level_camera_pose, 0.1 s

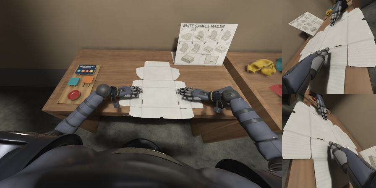R 352 597 323, -10 99 9, -79 -13 60, 31, tips 55 104 75, 27 144 97, 4 156 99, -18 145 97, -40 121 87. L -85 591 337, 8 100 5, -84 10 -54, 29, tips 56 -104 75, 26 -142 99, 4 -155 100, -17 -145 97, -39 -120 89. Base. Head 8 57. Camera 570, 0 84 54, 100 0 0
R588649331490599509421487560031t500500500i500500500m500500500r500500500l500500500 L479648334508600505416510446029t500500500i500500500m500500500r500500500l500500500 B500500500 E500500

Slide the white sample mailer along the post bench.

R584651331493600506421491560029t501500500i501501496m499494507r500498502l499502497 L475651335507600505416509446029t499500500i500498498m500501502l500498497
